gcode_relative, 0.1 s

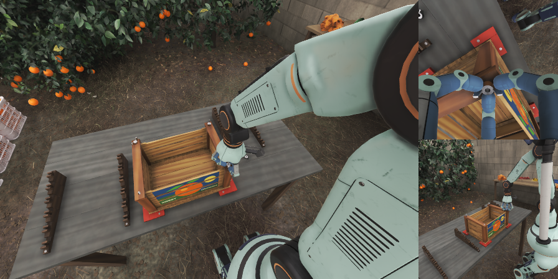R 305 25 183, 0 0 -100, -48 88 0, 15, tips 0 -16 133, 16 7 133, -12 7 134. Base. Head -18 52. Camera 44 186 721, 59 -20 -79, -32 -95 0

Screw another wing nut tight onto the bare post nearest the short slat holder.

G91 G1 X0.0 Y0.0 Z0.0 A0.0 B0.0 C-12.3 S13.2
M100 (thumb) 0.0 -1.3 -0.5
M100 (middle) 1.3 -1.0 -0.1
